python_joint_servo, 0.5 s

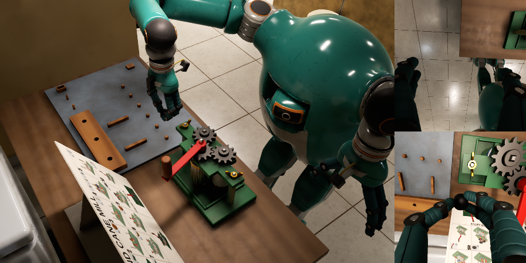R joints 109 64 -62 110 104 -100 -28, 448 -147 226, 1 0 -100, -18 98 0, 13, tips 0 -17 145, 12 13 146, -12 14 147. L joints -2 114 55 118 -55 104 -42, 323 332 306, 0 0 -100, 0 -100 0, 126, tips 0 75 145, 12 -74 147, -12 -74 147. Torso joints 426. Base. Camera 803 507 928, -40 -56 -73, -83 56 2
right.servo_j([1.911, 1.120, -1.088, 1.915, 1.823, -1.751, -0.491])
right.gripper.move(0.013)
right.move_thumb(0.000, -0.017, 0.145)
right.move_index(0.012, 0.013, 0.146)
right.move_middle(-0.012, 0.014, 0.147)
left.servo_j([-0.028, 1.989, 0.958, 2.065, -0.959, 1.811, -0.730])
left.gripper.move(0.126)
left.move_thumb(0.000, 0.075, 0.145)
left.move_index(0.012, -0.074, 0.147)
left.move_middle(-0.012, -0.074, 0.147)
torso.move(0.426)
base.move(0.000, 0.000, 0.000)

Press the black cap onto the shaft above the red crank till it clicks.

right.servo_j([2.039, 0.825, -1.123, 1.846, 1.851, -1.739, -0.231])
right.gripper.move(0.000)
right.move_thumb(0.000, 0.003, 0.135)
right.move_index(0.012, -0.001, 0.141)
right.move_middle(-0.012, -0.002, 0.140)
